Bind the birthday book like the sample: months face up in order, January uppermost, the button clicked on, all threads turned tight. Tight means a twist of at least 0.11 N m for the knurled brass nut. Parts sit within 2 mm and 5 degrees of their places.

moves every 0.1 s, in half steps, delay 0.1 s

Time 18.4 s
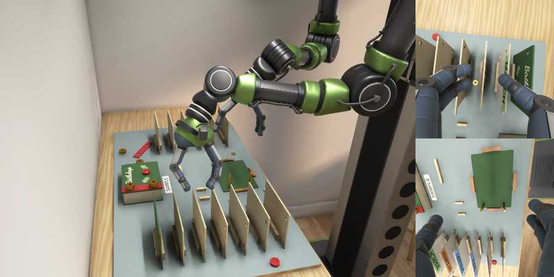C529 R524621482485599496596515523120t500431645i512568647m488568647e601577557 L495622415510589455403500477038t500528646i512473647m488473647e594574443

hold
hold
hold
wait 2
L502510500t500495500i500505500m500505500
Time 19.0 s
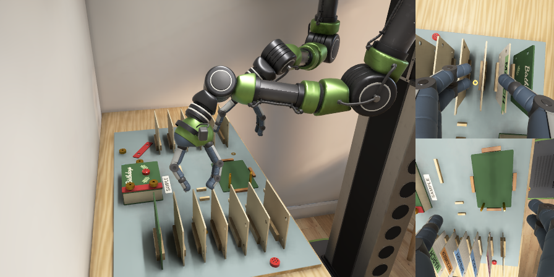C529 R524621482485599496596515523120t500431645i512568647m488568647e601577557 L495622415510589455403500477038t500528646i512473647m488473647e594574443

L502522500
L502538500t500495500i500505500m500505500
L502546500t500495500i500505500m500505500
L502550500t500495500i500505500m500505500
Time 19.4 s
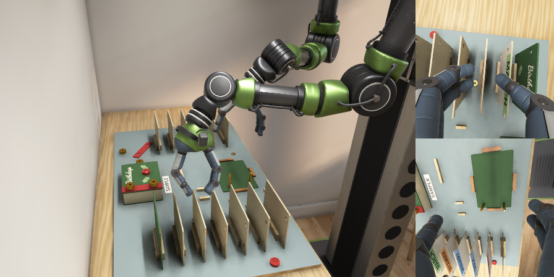C529 R524621482485599496596515523120t500431645i512568647m488568647e601577557 L495628415510589455403500477027t500523646i512479647m488479647e593574443

L502552502t500495500i500505500m500505500
L502550502t500495500i500505500m500505500
L502546502t500495500i500505500m500505500
L502536500t500495500i500505500m500505500
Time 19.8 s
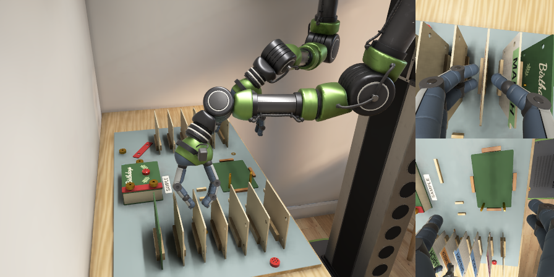C529 R524621482485599496596515523120t500431645i512568647m488568647e601577557 L495637415510589455403500477015t500516646i512484647m488484647e592574443

L502526500t500495500i500506500m500506500
Lt500495500i500506500m500506500
Lt500495500i500506500m500506500
Lt500495500i500506500m500506500
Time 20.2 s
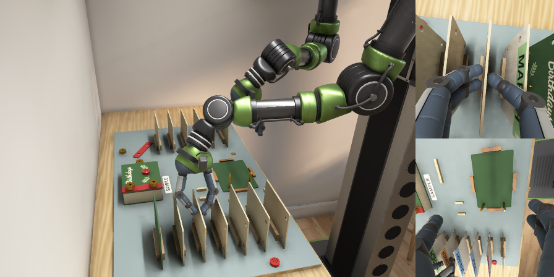C529 R524621482485599496596515523120t500431645i512568647m488568647e601577557 L495641415510589455403500477003t500511646i512491647m488491647e592573443

Lt500495500i500505500m500505500
Lt500496498i500503498m500503498
Lt500489494i500508495m500508495
L502492500t500483490i500513493m500513493
L502482500t500482490i500514493m500515493
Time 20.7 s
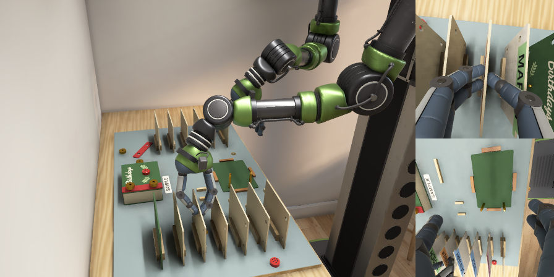C529 R524621482485599496596515523120t500431645i512568647m488568647e601577557 L495640415510589455403500477000t500508645i512493646m488493646e592573443

R502498498500500502500 L502466500i500515493
R501496494497500506500 L502452500t500484491
R501496490495500509500 L499430504
R500496488494500511500 L501410510
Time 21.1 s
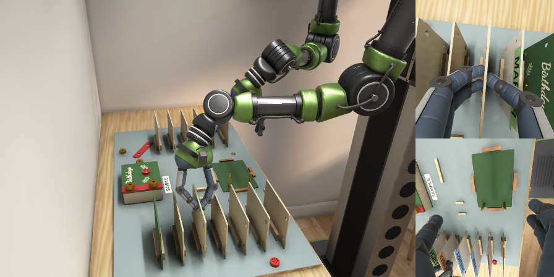C529 R524620481483599495596517523120t500431645i512568647m488568647e601577557 L495634415510589455403499477000t500507644i512493646m488493646e593574443

R498494486494500515500 L497392522
R497494481491500517500 L496384530500500498500
R497492477491500521500 L494384538501500494500
R498492473489500523500 L495394544502498486500
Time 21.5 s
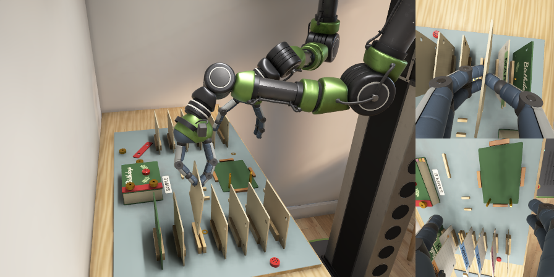C529 R523620478475596491594527521120t500431645i512568647m488568647e601577559 L495616418510589455403500477000t500507644i512493646m488493646e592573444

R496492471488502527500 L497430544502496474500
R495492467485502530500 L502470541503494464500
R494490461485502532500 L504498539504494458500
R497488451483500534500 L505508537505492456500
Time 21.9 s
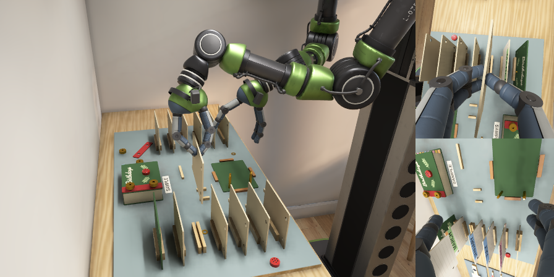C529 R521618473459590485588544518120t500431645i512568647m488568647e601577560 L495605426525586456404516476000t500507644i512493646m488493646e581569446

R507484426483500536500 L507508537505492456500
R516480403483500536500 L507508537505492456500
R523478384485500532500 L507508537505494456500
R522478378488500527500 L507510537505494456500
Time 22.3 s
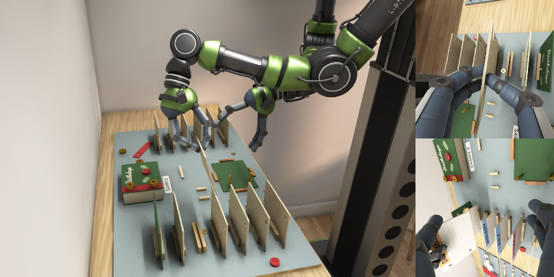C529 R521615459441577477577563513120t500431645i512568647m488568647e597578553 L496607433550577460413541472000t500507644i512493646m488493646e568562449

R502476379491500521500 L507512537505494456500
R478474388491500517500 L507510535505492456500
R462476414494500513500 L506508529503494464500
R462482442495500507500 L507504523504496474500
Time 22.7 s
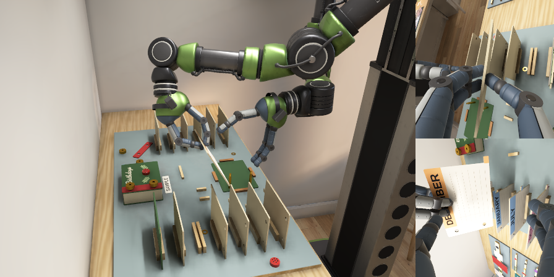C529 R520611438431567474568573509120t500431645i512568647m488568647e592577536 L497608439570561463429564470000t500507644i512493646m488493646e554550453

R474490472 L506502513502498486500
R489494490
Lt500485493m500515493
hold
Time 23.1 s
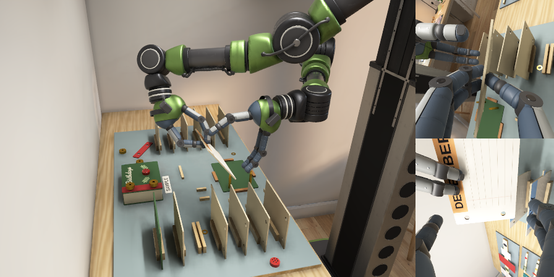C529 R515609433429565473566575507120t500431645i512568647m488568647e590576532 L498609441576555465435570470000t500507644i512493646m488493646e551546453

hold
L502498500
hold
R502500500
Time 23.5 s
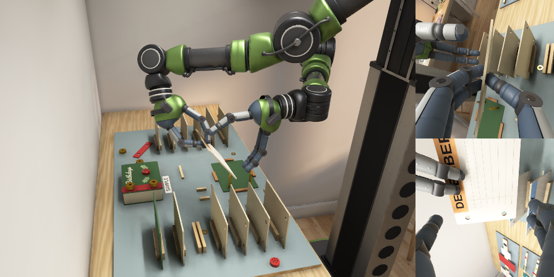C529 R515609433430565472566575507120t500431645i512568647m488568647e590576532 L498609441576555465435570470000t500508644i512493646m488493646e551546453

R502500500
hold
R502500500
hold
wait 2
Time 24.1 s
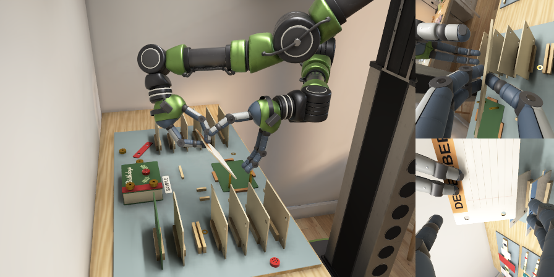C529 R515609433430565472566575507120t500431645i512568647m488568647e590576532 L498609441576555465435570470000t500508644i512493646m488493646e551546453

R491508495501502506500
R479518489502502510500
R472524486501502510500
R474524486
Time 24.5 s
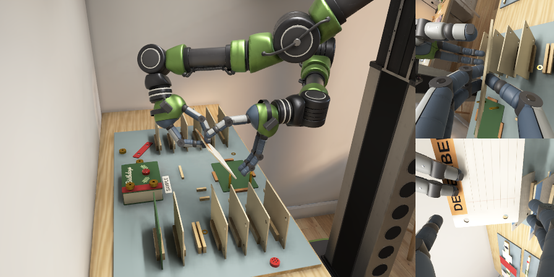C529 R512612431426562474563577508120t500431645i512568647m488568647e589575528 L498609441576555465435570470000t500508644i512493646m488493646e551546453

R481518491
R488510496t500505500i500496500m500496500
Rt500509500i500493500m500493500
R500500500t500505501i500496501m500496501
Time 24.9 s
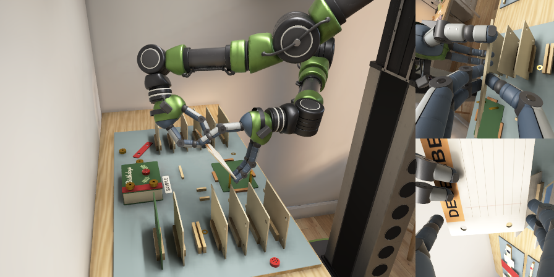C529 R509615430426562474562578507112t500435645i512564647m488564647e588574526 L498609441576555465435570470000t500508644i512493646m488493646e551546453

Rt500502500i500498500m500498500
Rt500502500i500498500m500498500
Rt500510501i500493501m500493501
Rt500516502i500488502m500489502
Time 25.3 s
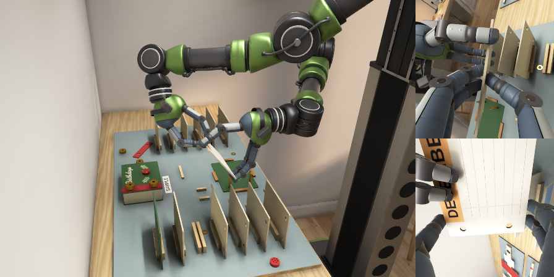C529 R509615430426562474562578507106t500439646i512562647m488562647e588574526 L498609441576555465435570470000t500508644i512493646m488493646e551546453

Rt500517502i500487502m500487502
Rt500517501i500486501m500486501
hold
hold
Ri500486502m500487502
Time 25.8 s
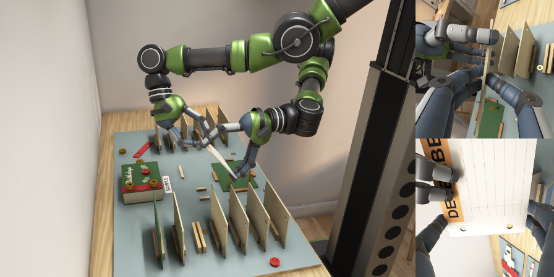C529 R509615430426562474562578507104t500440645i512561647m488561647e588574526 L498609441576555465435570470000t500508645i512493646m488493646e551546453

Lt500488495i500511495m500511495
Lt500496498i500504498m500504498
L500496500t500501500i500499500m500499500
Lt500502500i500498500m500498500
R502500502 Lt500503500i500497500m500497500
R508508503 L498492502t500504500i500496500m500496500
R516518504 L494486501t500506500i500494500m500494500
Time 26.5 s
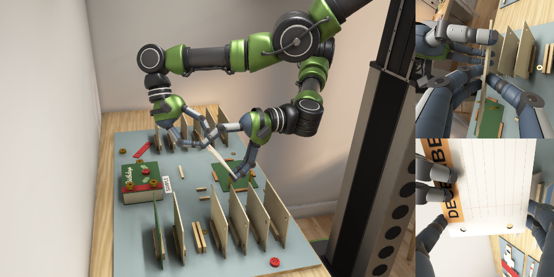C529 R509615430426562474562578507104t500440645i512561647m488561647e588574526 L498609441576555465435570470003t500511645i512490647m488491646e550546453

R523524511503500496500 L490482501
R525526524506500489500 L490480499
R522524546509500477500 L490482497500500502500m500498500
R519524563513500468500 L493484493499500506500t500505501i500495500m500495500
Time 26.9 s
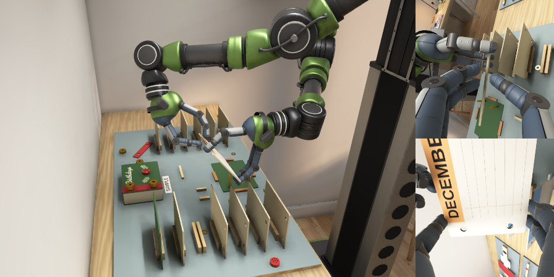C529 R512619432429565475565575509104t500440645i512561647m488561647e589575529 L496606441576555465435570470014t500516645i512485647m488485647e548544453

R515520573514500464500 L500494488500502512500t500513501i500487500m500487500
R517520575516498462500 L507506481499504518500
R517522575516498460500 L516516474500506526500
R517524573516498460500 L519522466500506530500
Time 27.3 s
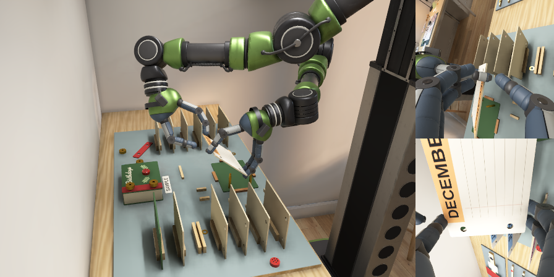C529 R516624445445581481580558515104t500440645i512561647m488561647e591577539 L495606438571561464429564470035t500527646i512474647m488475647e555551451

R517530573516500460500 L522524463499506534500
R520538572516500460500 L522524461499506536500
R520546570516498460500 L524526461498506538500
R522554568516498460500 L524526461498506538500
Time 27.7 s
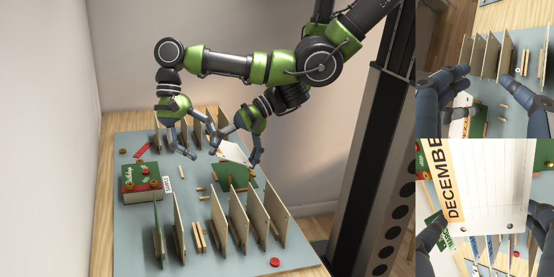C529 R519630458467594488592534519104t500440645i512561647m488561647e593578545 L498610432555575462416548473040t500529646i512472647m488472647e570563448

R523558566516498460500 L524526461498506538500
R523558564516500462500 L522526461499506536500
R518550553513500468500 L519522466498506530500
R514536539509500477500 L514516476499504522500
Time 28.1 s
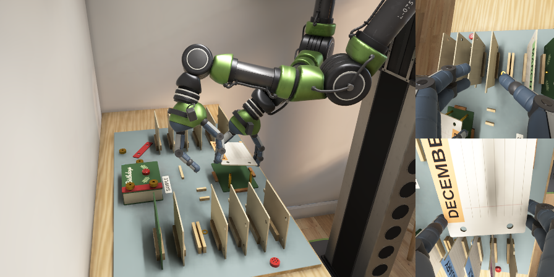C529 R524641470491600497597509522104t500440645i512561647m488561647e594578547 L501616425535585460407527477040t500529646i512472647m488472647e585571445

R509520522506500487500 L508508487498504514500
R504508511 L505502495499502506500
hold
hold
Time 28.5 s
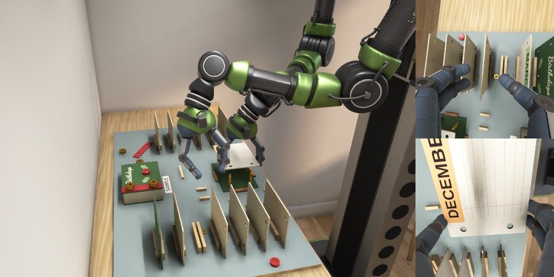C529 R525644473500600500597500522104t500440645i512561647m488561647e593578547 L502617422527587459404520478040t500529646i512472647m488472647e590573444

hold
R502504500502498500500 Lt500504500i500496500m500496500
R504512499 Lt500512500i500488500m500488500
R504520499502498502500 Lt500520500i500480500m500480500
R502524500 Lt500525500i500475500m500474500
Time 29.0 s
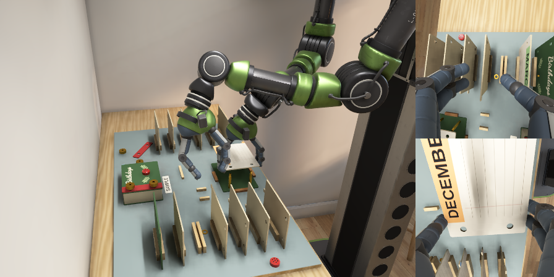C529 R525646473500600501597500523104t500440645i512561647m488561647e593578546 L502617422527587459404520478053t500536646i512466647m488466647e590573444

R502526500 Lt500526500i500472500m500472500
R500526500 Lt500522499i500477499m500477499
R502526500 Li500486499m500486499
R502526500
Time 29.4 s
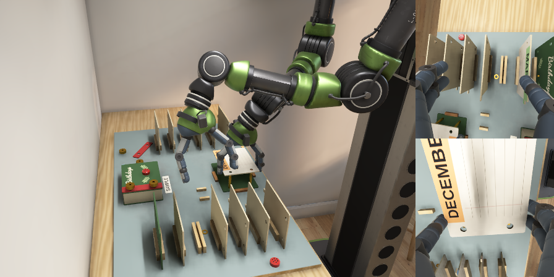C529 R525651473499600501597501523104t500440645i512561647m488561647e593578546 L502617422527587459404520478112t500565646i512435647m488435647e590573444

R502528500
R502528500
R502528502
R502528502
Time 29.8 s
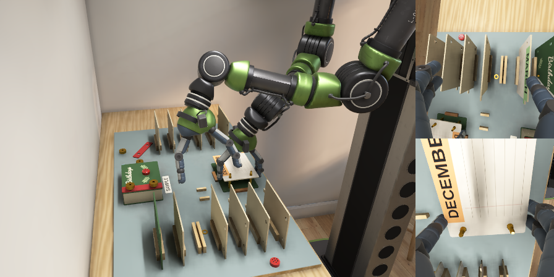C529 R525656473499600501597501523104t500440645i512561647m488561647e592578545 L502617422527587459404520478119t500569645i512432647m488432647e590573444

R500522502
R500516500t500512502i500489502m500490502
R502510500t500504501i500496501m500497501
Rt500499500i500501500m500501500
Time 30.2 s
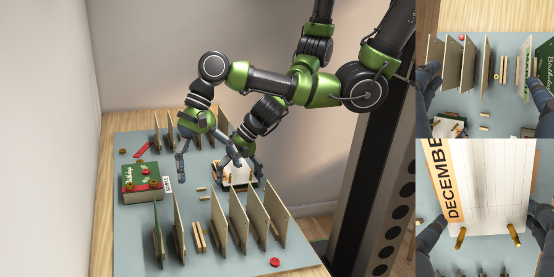C529 R525660473499600501597501523105t500440645i512562647m488561647e591577544 L502617422527587459404520478119t500569645i512432647m488432647e590573444

Rt500498500i500502500m500502500
Rt500497500i500503500m500503500
Rt500496500i500504500m500504500
R502494500t500493500i500506500m500505500
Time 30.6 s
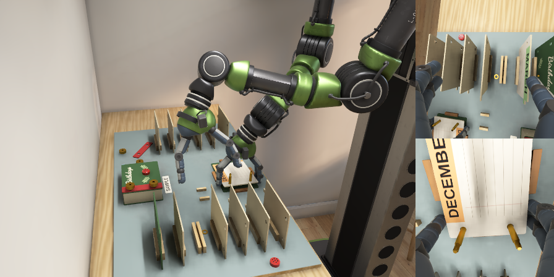C529 R525660473499600501597501523111t500437645i512565647m488564647e591577544 L502617422527587459404520478119t500569645i512432647m488432647e590573444

R502472500t500495500i500503500m500503500
R502444502t500506500i500495500m500495500 L502500502
R499412506502500500500t500513500i500488500m500488500 L505500509502500502500
R494394513504500501500i500488500m500488500 L508502515503500505500
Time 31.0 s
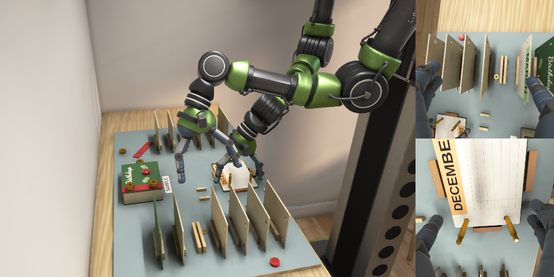C529 R525654473499600501597501523113t500435646i512565647m488565647e593578546 L502617422527587459404520478119t500569645i512432647m488432647e590573444

R476402539508500501500t500512500i500489500m500489500 L515504524505500507500
R456424566514500502500t500512500i500488500m500488500 L518506529507500507500
R440446588519500505500t500512500i500488500m500488500 L521508537507500509500
R433456597521500505500t500512500i500488500m500488500 L522510542508500511500
